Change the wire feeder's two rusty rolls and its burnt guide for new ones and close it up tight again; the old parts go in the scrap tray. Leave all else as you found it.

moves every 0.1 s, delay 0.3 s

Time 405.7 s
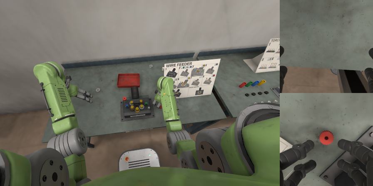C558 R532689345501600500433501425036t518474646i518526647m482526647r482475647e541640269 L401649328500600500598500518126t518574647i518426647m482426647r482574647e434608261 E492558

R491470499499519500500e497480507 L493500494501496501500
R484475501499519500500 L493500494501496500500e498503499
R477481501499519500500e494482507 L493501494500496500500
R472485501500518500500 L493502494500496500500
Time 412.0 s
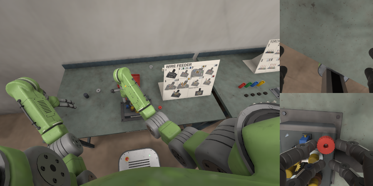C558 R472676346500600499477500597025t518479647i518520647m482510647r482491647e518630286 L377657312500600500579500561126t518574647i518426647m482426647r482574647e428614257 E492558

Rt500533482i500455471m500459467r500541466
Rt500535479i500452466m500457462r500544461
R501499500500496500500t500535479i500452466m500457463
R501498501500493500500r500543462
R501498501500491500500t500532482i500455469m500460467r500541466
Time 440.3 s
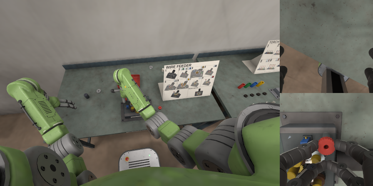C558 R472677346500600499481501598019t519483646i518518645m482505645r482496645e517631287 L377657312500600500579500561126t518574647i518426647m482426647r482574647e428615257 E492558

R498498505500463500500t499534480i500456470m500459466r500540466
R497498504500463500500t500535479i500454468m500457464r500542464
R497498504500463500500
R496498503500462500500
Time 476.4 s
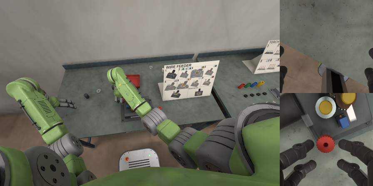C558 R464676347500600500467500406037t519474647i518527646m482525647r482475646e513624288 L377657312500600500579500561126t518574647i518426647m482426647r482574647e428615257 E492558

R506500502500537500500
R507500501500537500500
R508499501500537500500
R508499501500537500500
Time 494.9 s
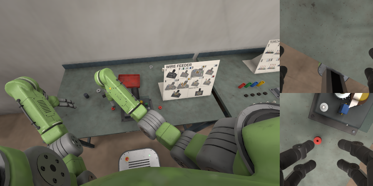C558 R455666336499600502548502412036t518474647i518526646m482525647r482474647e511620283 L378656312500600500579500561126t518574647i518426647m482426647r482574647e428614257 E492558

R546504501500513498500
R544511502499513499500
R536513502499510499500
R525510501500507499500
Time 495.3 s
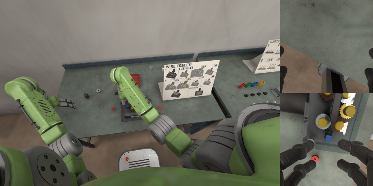C558 R474664337500600502530502405036t518474647i518526646m482525647r482474647e522623279 L377656312500600500579500561126t518574647i518426647m482426647r482574647e428614257 E492558

R513506500500504499500
hold
R501500499
hold
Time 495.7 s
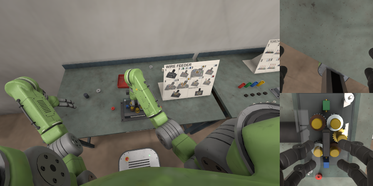C558 R489668338500600501515501401036t518474647i518526646m482525647r482474647e529626275 L377656312500600500579500561126t518574647i518426647m482426647r482574647e427614257 E492558

hold
R501503499
R501508500
R501510500
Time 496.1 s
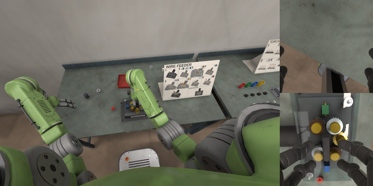C558 R490669338501600501514501401036t518474647i518526646m482525647r482474647e529627275 L377656312500600500579500561126t518574647i518426647m482426647r482574647e428614257 E492558

R501509499
R501509498
R501509498
R502506499
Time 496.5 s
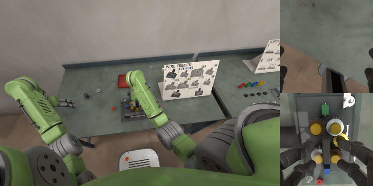C558 R490672339501600501514500401036t518474647i518526646m482525647r482474647e529628275 L377656312500600500579500561126t518574647i518426647m482426647r482574647e427614257 E492558

hold
hold
hold
Rt500505500i500495500m500495500r500505500
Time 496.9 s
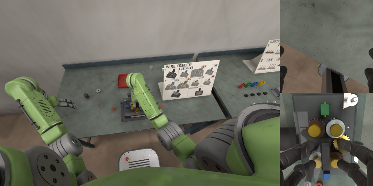C558 R490676338501600501514501401036t518474647i518526646m482525647r482474647e530630274 L377656312500600500579500561126t518574647i518426647m482426647r482574647e428614257 E492558

hold
Rt500505500m500495500r500505500
Rt500505500i500496500m500495500r500505500
Rt500505500i500496500m500495500r500505500
Rt500505500i500496500m500495500r500505500
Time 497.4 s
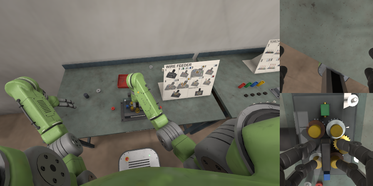C558 R490676338501600501514501401029t518478647i518523646m482522647r482478647e530630274 L377656312500600500579500561126t518574647i518426647m482426647r482574647e427614257 E492558

Rt500505500i500496500m500494500r500505500
Rt500505500i500496500m500494500r500505500
Rt501500500i500496500m500494500r500505500
Rt500499500i500496500m500499499r500501500
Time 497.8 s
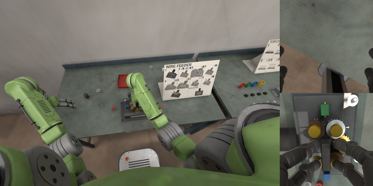C558 R490676338501600501514501401018t518484647i518518646m482517647r482483647e530630274 L377656312500600500579500561126t518574647i518426647m482426647r482574647e427614257 E492558

Ri500495500
Rt500505498i500495498m500492497r500507497
Rt500514494i500483492m500479491r500520491
Rt500521490i500473485m500469484r500530484
Rt500522489i500470483m500467482r500533482
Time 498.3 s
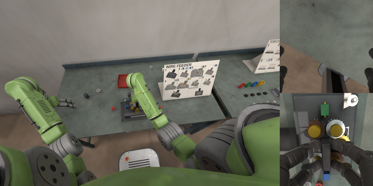C558 R490676338501600501514501401012t518485647i518513647m482514647r482486647e530630274 L377656312500600500579500561126t518574647i518426647m482426647r482574647e427614257 E492558

R501498499
R502496499m500468481r500532482
R502494500
R501494500
R501494500
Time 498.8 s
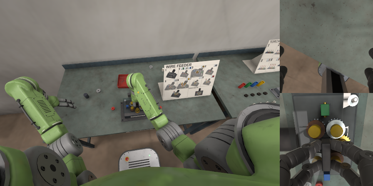C558 R490676338501600501514501401008t518488646i518512646m482511646r482488646e530630274 L377656312500600500579500561126t518574647i518426647m482426647r482574647e427614257 E492558

R501494500
R502494500
R502495499
R501495499
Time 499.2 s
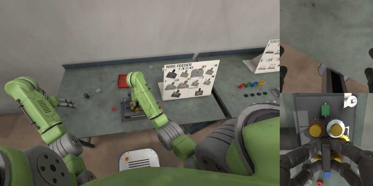C558 R490674339501600501514501401008t518488646i518512646m482511646r482488646e530629274 L377656312500600500579500561126t518574647i518426647m482426647r482574647e428614257 E492558

R501495499
R500495499
R500494498
R500495499
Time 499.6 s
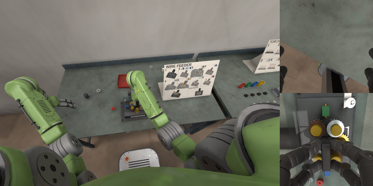C558 R491672339501600501514501401008t518488646i518512646m482511646r482488646e529628274 L377656312500600500579500561126t518574647i518426647m482426647r482574647e427614257 E492558

R500497499
hold
R501499499
hold
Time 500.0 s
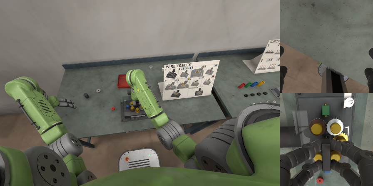C558 R490670339501600501514501401008t518488646i518512646m482511646r482488646e529627275 L377656312500600500579500561126t518574647i518426647m482426647r482574647e427614257 E492558

hold
R508496499
R517494498500500501500
R527493498
R535494500
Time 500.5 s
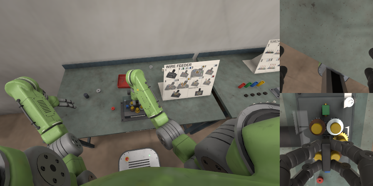C558 R490670339501600501514501401008t518488646i518512646m482511646r482488646e529627275 L377656312500600500579500561126t518574647i518426647m482426647r482574647e428614257 E492558

R539497500
R540501499
R540502499
R539501499
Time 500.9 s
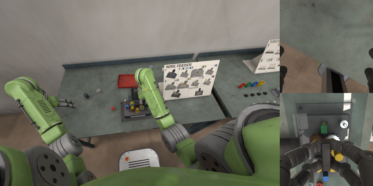C558 R503667339500600501514501401008t518488646i518512646m482511646r482488646e534626272 L377656312500600500579500561126t518574647i518426647m482426647r482574647e427614257 E492558

R539500499
R539499499
R540500499
R540501499
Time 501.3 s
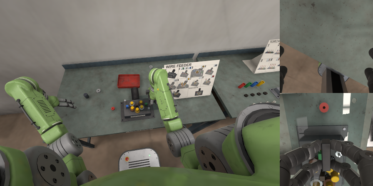C558 R519668339500600501514501401008t518488646i518512646m482511646r482488646e539626267 L377656312500600500579500561126t518574647i518426647m482426647r482574647e427614257 E492558

R539501499
R538500498i500472484m500467480
R538500498
R537501497
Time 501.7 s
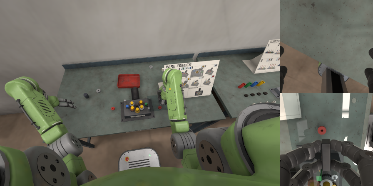C558 R536668339500600501514501401008t518488646i518512646m482511646r482488646e542626264 L377656312500600500579500561126t518574647i518426647m482426647r482574647e427614257 E492558

R537506497
R537512497
R537514498
R538514499
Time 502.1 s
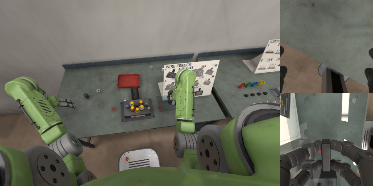C558 R553669338500600501514501401008t518488646i518512646m482511646r482488646e544625264 L377656312500600500579500561126t518574647i518426647m482426647r482574647e427614257 E492558

R536514499
R534514499
R534514499
R535515498
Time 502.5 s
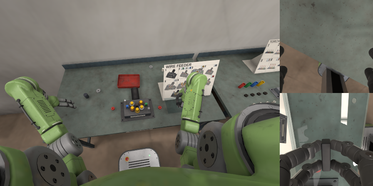C558 R569676338500600500514500401008t518488646i518512646m482511646r482488646e547627265 L377656312500600500579500561126t518574647i518426647m482426647r482574647e427614257 E492558

R533517498
R529521498
R523527499
R517530500
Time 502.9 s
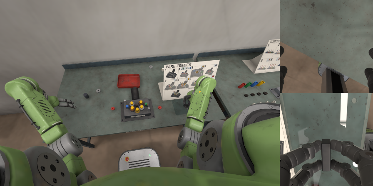C558 R584683338500600500514500401008t518488646i518512646m482511646r482488646e551628268 L377656312500600500579500561126t518574647i518426647m482426647r482574647e427614257 E492558

R509526500
R502519500
R499509499
R499502499
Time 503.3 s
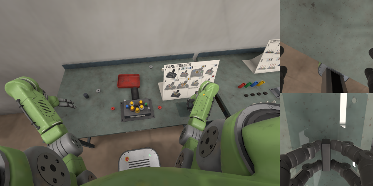C558 R593695338500600500514500401008t518488646i518512646m482511646r482488646e554631271 L377655312500600500579500561126t518574647i518426647m482426647r482574647e427614257 E492558

hold
hold
R500499499
hold
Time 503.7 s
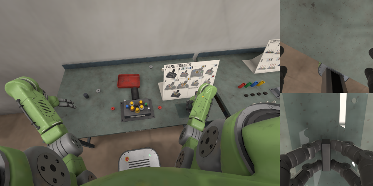C558 R593699338500600501514500401008t518488646i518512646m482511646r482488646e555633271 L377656312500600500579500561126t518574647i518426647m482426647r482574647e427614257 E492558

hold
R499499499
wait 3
R500500499
R500501499
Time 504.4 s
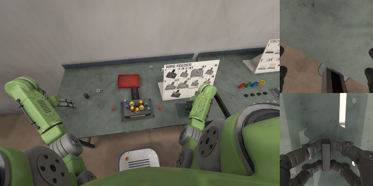C558 R593699338500600501514501401008t518488646i518512646m482511646r482488646e554633271 L377656312500600500579500561126t518574647i518426647m482426647r482574647e427614257 E492558

R501501499
R501501499
R500501499
R500501499
R500501499
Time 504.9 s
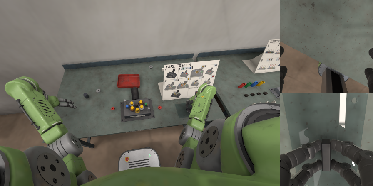C558 R593699338500600501514501401008t518488646i518512646m482511646r482488646e554633271 L377656312500600500579500561126t518574647i518426647m482426647r482574647e427614257 E492558

R500501498
R499501498i500472485m500466479
R500501499
hold
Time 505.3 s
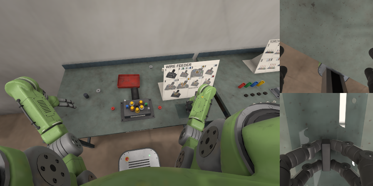C558 R593700338500600501514501401008t518488646i518512646m482511646r482488646e555633271 L377656312500600500579500561126t518574647i518426647m482426647r482574647e427614257 E492558

R501500499
R500501498
hold
R500500499
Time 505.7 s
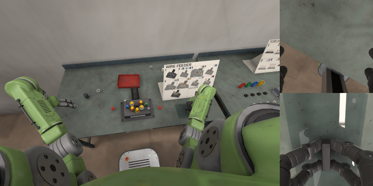C558 R593701338500600501514501401008t518488646i518512646m482511646r482488646e554633271 L377656312500600500579500561126t518574647i518426647m482426647r482574647e427614257 E492558

R500500499
R500501499
hold
R500499499
hold
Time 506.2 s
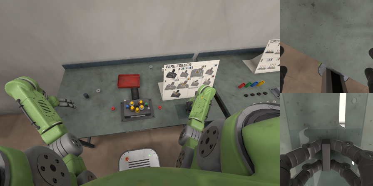C558 R593702338500600501514501401008t518488646i518512646m482511646r482488646e554633271 L377656312500600500579500561126t518574647i518426647m482426647r482574647e427614257 E492558

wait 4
Rt500506497i500489495m500482491r500516493
Rt500487501i500506500m500505499r500495499
Rt500480504i500513503r500495499
Rt500480503m500505499r500495499
Rt500480502i500513503m500507500r500493500
Rt500481500i500513502m500507501r500495501
